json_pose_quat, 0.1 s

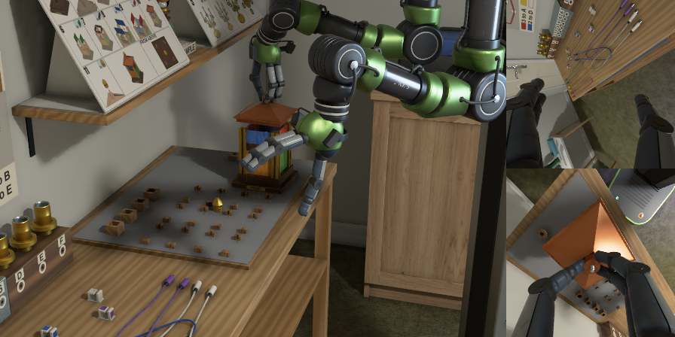R 451 -230 239, -1 2 -100, -58 82 2, 11, tips 0 -15 145, 12 14 146, -12 13 146. L 462 419 272, 64 29 -71, -65 -29 -71, 126, tips 0 75 145, 12 -74 147, -12 -74 147. Base. Camera 544 1637 790, -3 -93 -37, -100 3 0
{"right": {"position": [0.451, -0.230, 0.239], "rotation": [0.002, 0.303, -0.953, -0.009], "gripper": 0.011, "thumb": [0.000, -0.015, 0.145], "index": [0.012, 0.014, 0.146], "middle": [-0.012, 0.013, 0.146]}, "left": {"position": [0.462, 0.419, 0.272], "rotation": [0.320, -0.775, 0.503, -0.208], "gripper": 0.126, "thumb": [0.000, 0.075, 0.145], "index": [0.012, -0.074, 0.147], "middle": [-0.012, -0.074, 0.147]}, "base": [0.000, 0.000, 0.000]}

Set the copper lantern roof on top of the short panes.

{"right": {"position": [0.453, -0.224, 0.235], "gripper": 0.000, "thumb": [0.000, 0.003, 0.137], "index": [0.012, -0.002, 0.140], "middle": [-0.012, -0.001, 0.140]}, "left": {"position": [0.461, 0.419, 0.272]}}
